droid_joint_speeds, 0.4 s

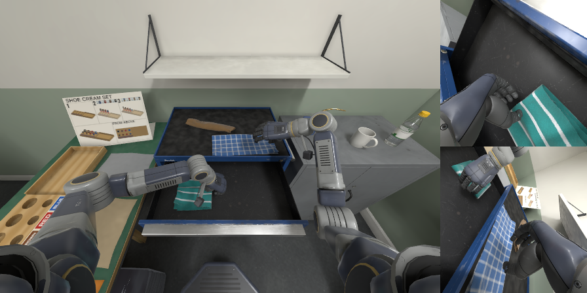R joints 33 47 -26 80 66 -89 -86, 593 -196 1060, 50 10 -86, 4 99 14, 47, tips 15 15 124, 21 78 125, 4 78 125, -13 78 121, -28 80 109. L joints 29 62 -98 93 58 -63 -28, 442 37 883, 24 33 -91, 0 94 34, 26, tips 15 -27 124, 21 -67 125, 4 -67 125, -12 -66 121, -27 -68 109. Torso joints 655. Base. Head 0 46. Camera 115 0 1517, 70 0 -72, 0 -100 0

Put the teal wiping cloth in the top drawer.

[0.00, 0.00, 0.00, 0.00, 0.00, 0.00, 0.00, 0.51, 0.000, 0.000, 0.000, 0.000, 0.000, 0.000, 0.000, 0.000, 0.000, 0.000, 0.000, 0.000, 0.000, 0.000, 0.000, -0.01, 0.10, 0.07, 0.08, 0.10, -0.07, 0.04, 0.75, 0.000, 0.000, 0.000, 0.000, 0.003, 0.001, 0.000, 0.003, 0.003, 0.000, 0.000, 0.000, 0.000, 0.000, 0.000, 0.001, 0.000, 0.000, 0.000, 0.00, 0.00]
